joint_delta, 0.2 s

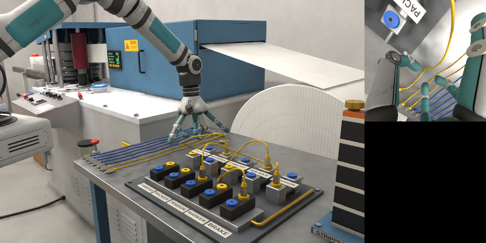R joints 22 46 85 -8 50 -77, 615 -252 853, -6 -9 -99, 50 86 -11, 41, tips 0 -29 133, 112 -36 129, 17 23 133, -17 23 133, -113 -37 129. Torso joints 654. Base. Camera -289 -756 1189, 82 50 -26, 51 -86 -3

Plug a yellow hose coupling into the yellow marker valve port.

R500497500500503499501t500499500i500500500m500500500r500500500l501500501 B500500500
